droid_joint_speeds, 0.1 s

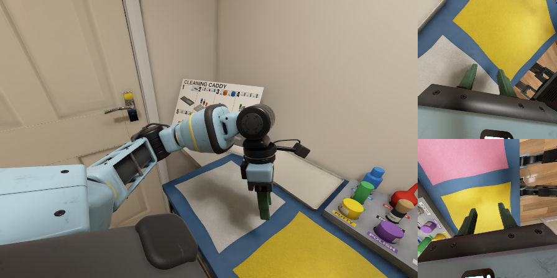R joints 152 23 -101 115 -65 80 -3, 399 -53 122, 1 0 -100, -100 0 -1, 48. L joints 101 54 -54 118 100 -95 6, 445 202 78, -4 -35 -94, -83 -51 22, 45. Torso joints 334. Base. Head 55 30. Camera 189 74 410, 50 71 -50, 82 -57 0

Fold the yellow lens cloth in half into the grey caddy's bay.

[0.00, 0.00, 0.00, 0.00, 0.00, 0.00, 0.00, 0.57, 0.59, -0.25, -0.64, -0.04, 0.05, 0.04, -0.33, 0.59, 0.001, 0.000, 0.000, 0.00, 0.00, 0.00]
